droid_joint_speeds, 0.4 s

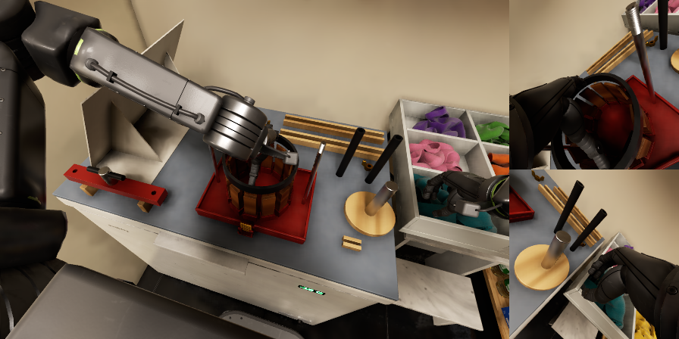R joints 124 74 -135 131 57 -51 59, 454 -260 129, -1 1 -100, 99 17 -1, 26, tips 13 20 105, 19 59 105, 5 59 105, -8 34 56, -18 32 50. L joints 116 40 -119 135 57 -69 106, 434 91 157, -1 -6 -100, -100 0 1, 81, tips 1 26 91, 17 -110 90, 3 -112 91, -10 -112 87, -26 -105 70. Torso joints 733. Base. Head 17 52. Camera 125 21 545, 58 18 -79, 29 -96 0

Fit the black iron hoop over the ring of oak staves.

[0.00, 0.00, 0.00, 0.00, 0.00, 0.00, 0.00, 0.67, 0.000, 0.000, 0.000, 0.000, 0.000, 0.000, 0.000, 0.000, 0.000, 0.000, 0.000, 0.000, 0.000, 0.000, 0.000, -0.04, 0.03, -0.03, 0.00, -0.07, 0.02, 0.00, 0.00, 0.000, 0.000, 0.000, 0.003, 0.000, -0.002, 0.000, 0.003, 0.000, -0.002, 0.002, 0.005, 0.000, 0.000, 0.000, 0.000, 0.000, 0.000, 0.000, 0.00, 0.00]
